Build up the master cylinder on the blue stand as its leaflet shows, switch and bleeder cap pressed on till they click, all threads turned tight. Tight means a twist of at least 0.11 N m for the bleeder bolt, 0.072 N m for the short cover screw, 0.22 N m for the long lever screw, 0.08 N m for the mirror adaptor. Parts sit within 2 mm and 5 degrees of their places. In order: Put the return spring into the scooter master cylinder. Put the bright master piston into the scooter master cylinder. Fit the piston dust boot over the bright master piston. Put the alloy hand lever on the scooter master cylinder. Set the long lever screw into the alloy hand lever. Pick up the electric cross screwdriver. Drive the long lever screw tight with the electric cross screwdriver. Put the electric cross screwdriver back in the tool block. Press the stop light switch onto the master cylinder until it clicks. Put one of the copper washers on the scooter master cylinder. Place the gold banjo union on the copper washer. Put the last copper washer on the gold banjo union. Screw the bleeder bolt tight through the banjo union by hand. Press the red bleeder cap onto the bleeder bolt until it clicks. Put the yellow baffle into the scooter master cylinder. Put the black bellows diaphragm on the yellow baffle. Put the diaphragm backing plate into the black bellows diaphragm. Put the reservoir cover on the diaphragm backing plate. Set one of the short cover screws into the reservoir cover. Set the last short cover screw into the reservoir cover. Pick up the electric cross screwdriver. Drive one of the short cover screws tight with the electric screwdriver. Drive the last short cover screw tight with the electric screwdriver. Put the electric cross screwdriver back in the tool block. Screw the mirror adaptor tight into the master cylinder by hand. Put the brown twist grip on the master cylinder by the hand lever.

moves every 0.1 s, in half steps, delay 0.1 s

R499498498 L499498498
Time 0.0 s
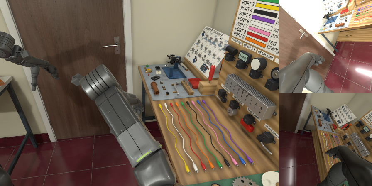C531 R483597372500600500551500586096t515488623i521606624m504606625r487607622l472604602e510582291 L394593431500600500449500414096t515512623i521394624m504394625r487393622l472396602e309577420

R499494498 L498494496
R498484496e501498506 L498484496e506500504
R496470496502500499500e499490507 L496470496502500499500e509494504
R496458496e498478505 L496460496e508484503
R496452496e495464503 L496452496e507470496
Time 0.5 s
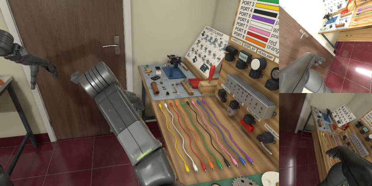C531 R483594372500600501551499586096t515488623i521606624m504606625r487607622l472604602e510580292 L394590431500600501449501414096t515512623i521394624m504394625r487393622l472396602e310576420

R498444496e493458504 L498442496e509464496
R499440498e492456506 L499438498e513462496
R500440500e492456506 L500442500e511462495
R500454500e494462501 L500456500e504466496
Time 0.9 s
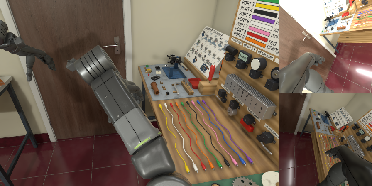C531 R483583371500600501551499586096t515488623i521606624m504606625r487607622l472604602e509572293 L393578430501600501449501414096t515512623i521394624m504394625r487393622l472396602e312568419

R497454499e493460499 L499456498e504464496
R497452499e494456496 L497452499e504462494
R497452499e495458498 L497452499e504462494
R499456498e495460498 L497454499e502464495
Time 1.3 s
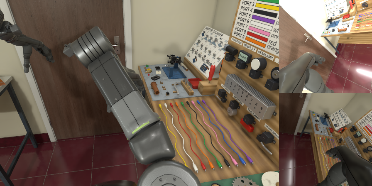C531 R483575372500600501551500586096t515488623i521606624m504606625r487607622l472604602e508565292 L393571430500600501449501414096t515512623i521394624m504394625r487393622l472396602e313563418

R499456498e495460498 L500454500e504462496
R499454498e495458498 L500454500e504462496
R499456498e496460500 L499458498e504464496
R500456500e496460500 L499456498e505466497
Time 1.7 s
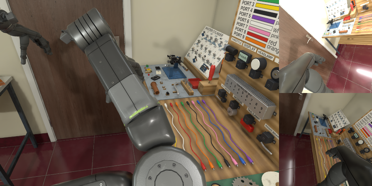C531 R483565372500600500551500586096t515488623i521606624m504606625r487607622l472604602e506555292 L393561431500600500449501414096t515512623i521394624m504394625r487393622l472396602e314554417

R498456501e496458500 L499456498e505464497
R498456501e496460502 L499456498e505464497
R497456499e496460502 L498456501e506466499
R499452498e496458502 L498454501e509466500
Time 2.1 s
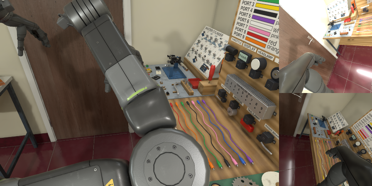C531 R483557372500600500551500586096t515488623i521606624m504606625r487607622l472604602e506548292 L394553431500600501449501414096t515512623i521394624m504394625r487393622l472396602e315547417

R499454498e497458504 L500454500e509466500
R499454498e499460503 L499456498e507466501
R499460498500500500500e499462503 L499460498e507468501
R499468498e501468502 L497468499498500501500e505476502
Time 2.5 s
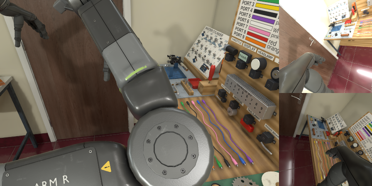C531 R483548372500600500551500586096t515488623i521606624m504606625r487607622l472604602e505540293 L394544431501600501449501414096t515512623i521394624m504394625r487393622l472396602e316540417

R497480499 L497480499e511492504
Le511506504
hold
hold
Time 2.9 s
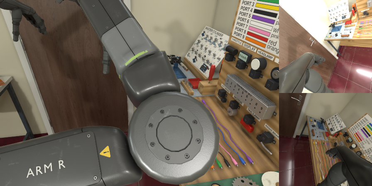C531 R483545372500600500551500586096t515488623i521606624m504606625r487607622l472604602e505538293 L394542431500600500449500414096t515512623i521394624m504394625r487393622l472396602e318540417

hold
R499496498
hold
hold
L503500496502502499500
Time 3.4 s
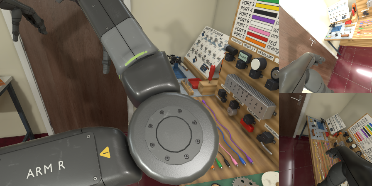C531 R484545372500600500551500586096t515488623i521606624m504606625r487607622l472604602e505538293 L394541431500600500449500414096t515512623i521394624m504394625r487393622l472396602e318540417

L507504496502506499500
L513508496502510499500
L517512494502514499500
L523518493504518498500e513528504
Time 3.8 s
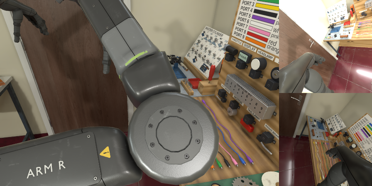C531 R484545372500600500551500586096t515488623i521606624m504606625r487607622l472604602e505538293 L396542431500600501445501416096t515512623i521394624m504394625r487393622l472396602e319541418

L529524490504520498500e516536505
L535526489504524496500e518538504
Re499500503 L538528487506528495500e517538503
L541532484506530495500e517548503
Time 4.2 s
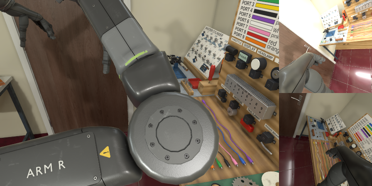C531 R484545372500600500551500586096t515488623i521606624m504606625r487607622l472604602e505538293 L402547429503600503434504425096t515512623i521394624m504394625r487393622l472396602e322548419

L544536480507532492500e522550500
L547538479509534491500e520560499
L548538476510538488500e522566496
L549542473511538486500e521574492
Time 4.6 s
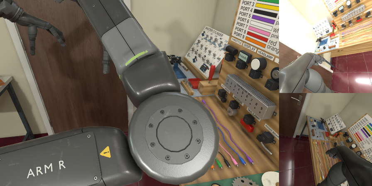C531 R484545372500600500551500586096t515488623i521606624m504606625r487607622l472604602e505538293 L412555426509599508419511442096t515512623i521394624m504394625r487393622l472396602e326559418

L549540473512538483500e521574487
L548538471514538479500e518580482
L546536471516538479500e515588477
L543534470519534475500e516592470
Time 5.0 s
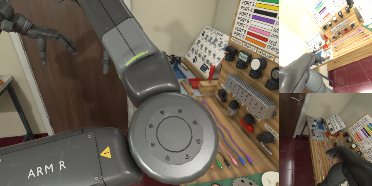C531 R484545372500600500551500586096t515488623i521606624m504606625r487607622l472604602e505538293 L422563421522597512409525467096t515512623i521394624m504394625r487393622l472396602e330575415

L538532470520530472500e513596462
L533530472521526470500e511598454
L527526478523524466500e506600445
L519524484525518465500e502598436
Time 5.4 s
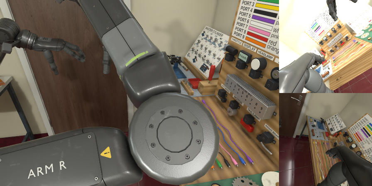C531 R484545372500600500551500586096t515488623i521606624m504606625r487607622l472604602e505538293 L431569416543588518411545490096t515512623i521394624m504394625r487393622l472396602e333593407

L509522491526510462500e497598428
L500518496526504462500e495594418
L495518498523498462500e490592409
L488516499521490461500e488584401
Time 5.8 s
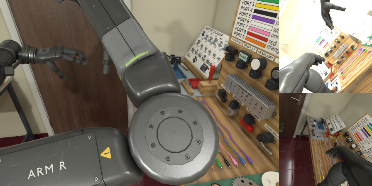C531 R484545372500600500551500586096t515488623i521606624m504606625r487607622l472604602e505538293 L434572415564571529425566506096t515512623i521394624m504394625r487393622l472396602e332612391

L481516498513486455500e482578393
L473514496506482450500e478572384
L466510495497480445500e475560378
L458508492490476445500e475550378
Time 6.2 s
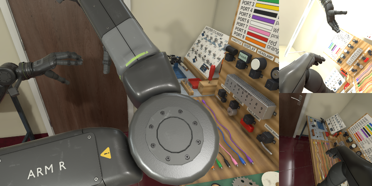C531 R484545372500600500551500586096t515488623i521606624m504606625r487607622l472604602e505538293 L431574415577549540444583506096t515512623i521394624m504394625r487393622l472396602e329623375

L449506492483476444500
L438510493480474443500
L426522499476472443500
L412546504469470446500
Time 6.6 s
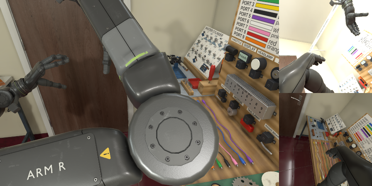C531 R484545372500600500551500586096t515488623i521606624m504606625r487607622l472604602e505538293 L422575414584522550479597492096t515512623i521394624m504394625r487393622l472396602e324631352

L407588506457472454500
L409644505445478465500e455486370
L421698499432490480500e454476380
L431734487421502490500e452470399
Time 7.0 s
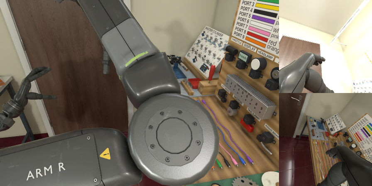C531 R484545372500600500551500586096t515488623i521606624m504606625r487607622l472604602e505538293 L405591415578512561513593465096t515512623i521394624m504394625r487393622l472396602e316631328

L434746475416508497500e453468423
L428742462413506501500e456470439
L416734448412502504500e460470446
L403720436415496504500e463470453
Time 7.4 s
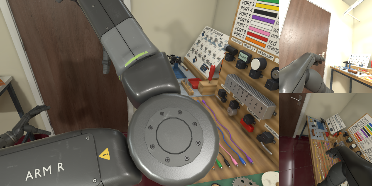C531 R484545372500600500551500586096t515488623i521606624m504606625r487607622l472604602e505538293 L392638410581538546515561423096t515512623i521394624m504394625r487393622l472396602e306625312

L393702424418490505500e468470458
L383690413418484505500e470470462
L376674403419480509500e472472467
L373656398423476512500
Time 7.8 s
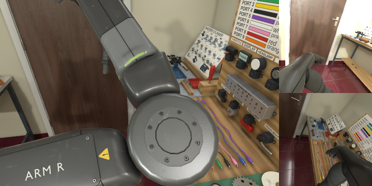C531 R483545372500600500551500586096t515488623i521606624m504606625r487607622l472604602e505538293 L369684392578560519521504402096t515512623i521394624m504394625r487393622l472396602e297618303

L369644389426472517500e481476471
L370632379428470518500e483478475
L381612378436472521500e487482479
L389598372438472524500e494484483
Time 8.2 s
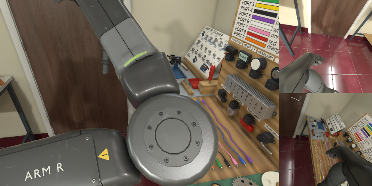C531 R483545372500600500551500586096t515488623i521606624m504606625r487607622l472604602e505538293 L344712369570572500540462417096t515512623i521394624m504394625r487393622l472396602e293614298

L400582376443476529500e499488485
L416564385450482529500e503494487
L432548400456486529500e504498491
L446534415463490525500e506500495
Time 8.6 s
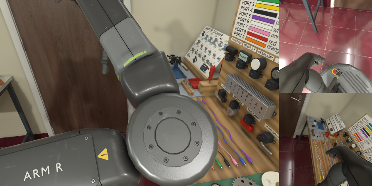C531 R483545372500600500551500586096t515488623i521606624m504606625r487607622l472604602e505538293 L325728344558580482559444442096t515512623i521394624m504394625r487393622l472396602e293612296

L455526428470492524500e505500497
L462520443477496521500e506502499
L471512454481496516500e504502498
L477508462484498513500e504502498
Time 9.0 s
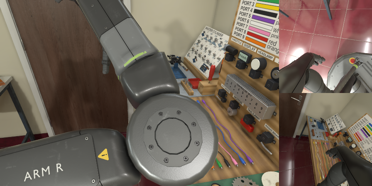C531 R483545372500600500551500586096t515488623i521606624m504606625r487607622l472604602e505538293 L316733329547583469570444457096t515512623i521394624m504394625r487393622l472396602e294612295

L481506471487498511500e502502499
L488504481493500508500e503502501
L494500492496500504500
hold
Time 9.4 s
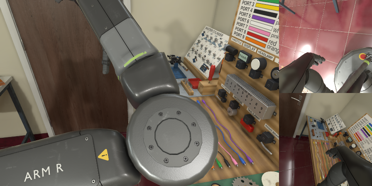C531 R483545372500600500551500586096t515488623i521606624m504606625r487607622l472604602e505538293 L312734324542583464574445461096t515512623i521394624m504394625r487393622l472396602e294612295

hold
hold
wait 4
L499498503
hold
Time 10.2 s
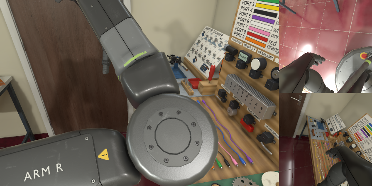C531 R483545372500600500551500586096t515488623i521606624m504606625r487607622l472604602e505538293 L312734324542583463575445462096t515512623i521394624m504394625r487393622l472396602e294612296

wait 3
R496500504499500503500
R487504506502500508500
R478506509504500516500e502504495 L501500502
R468510512506500526500e503504487
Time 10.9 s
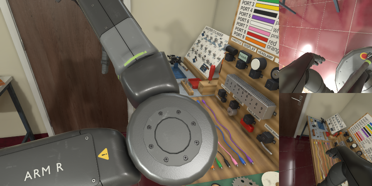C531 R482545372497600501551501586096t515488623i521606624m504606625r487607622l472604602e505538293 L312734324542583463575445462096t515512623i521394624m504394625r487393622l472396602e294612296

R460510513508500534500e503502483
R449510514510502542500e503504483
R439506512509504549500e504506480
R428502512508506561500e503504479
